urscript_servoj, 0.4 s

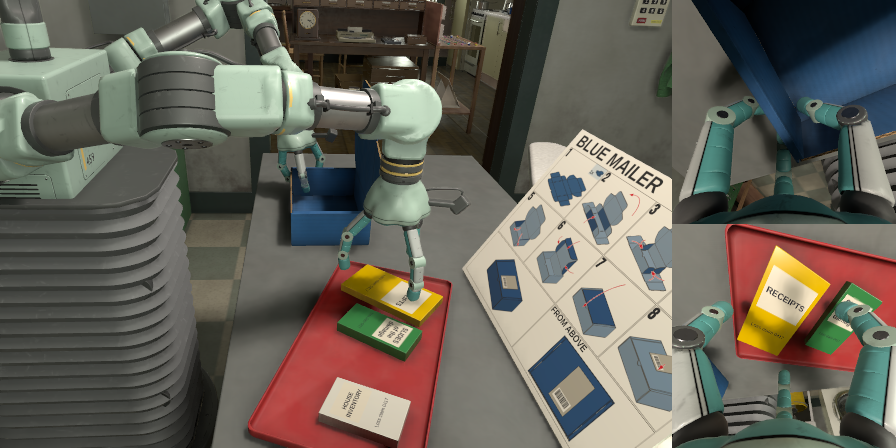R joints 111 29 -124 59 -91 97 -55, 627 -291 909, 0 0 -100, -67 -75 0, 123, tips 0 -69 147, 60 35 146, -60 35 147. L joints 121 24 -128 110 -99 67 -30, 505 121 873, 19 0 -98, 3 -100 0, 32, tips 0 25 146, 20 -12 146, -20 -12 145. Torso joints 248. Base. Camera 478 -897 1308, 9 88 -47, 100 -8 4
servoj([1.9452, 0.5050, -2.1636, 1.0312, -1.5933, 1.6929, -0.9685]) # right
rq_move(35) # right
set_thumb([0.000, -0.069, 0.147]) # right
set_index([0.060, 0.035, 0.146]) # right
set_middle([-0.060, 0.035, 0.147]) # right
servoj([2.1188, 0.4162, -2.2323, 1.9152, -1.7294, 1.1674, -0.5201]) # left
rq_move(197) # left
set_thumb([0.000, 0.025, 0.146]) # left
set_index([0.020, -0.012, 0.146]) # left
set_middle([-0.020, -0.012, 0.145]) # left
set_torso([0.248])
set_base([0.000, 0.000, 0.0000])

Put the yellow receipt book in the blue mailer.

servoj([1.9438, 0.5026, -2.1636, 1.0245, -1.5934, 1.6941, -0.9701]) # right
set_index([0.060, 0.035, 0.147]) # right
servoj([2.1989, 0.5484, -2.1139, 1.8004, -1.4803, 1.2832, -0.7885]) # left
rq_move(186) # left
set_thumb([0.000, 0.027, 0.146]) # left
set_index([0.024, -0.014, 0.146]) # left
set_middle([-0.023, -0.014, 0.146]) # left
